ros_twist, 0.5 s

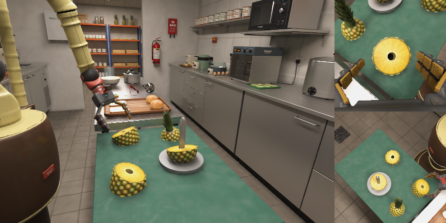R 390 270 925, 58 -24 -78, -51 -85 -11, 132. Camera 694 -578 1299, -9 94 -33, 99 10 2

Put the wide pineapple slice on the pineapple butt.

twist: {linear: {x: 0.053, y: -0.022, z: -0.069}, angular: {x: 0.00, y: 0.00, z: 0.00}}
gripper: {position: 0.132}
